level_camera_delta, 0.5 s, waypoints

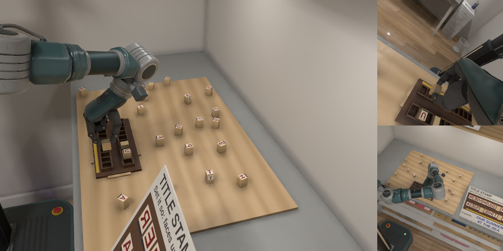R -206 541 692, 0 100 -2, -96 0 -29, 9, tips 16 29 124, 15 61 125, 7 45 64, -10 41 57, -22 41 52. Base. Camera 643, 1 58 82, 100 -1 0

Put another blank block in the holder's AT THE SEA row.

R485535530501500501491t501514496i502487496m500500500r499501499l500500499 B500500500
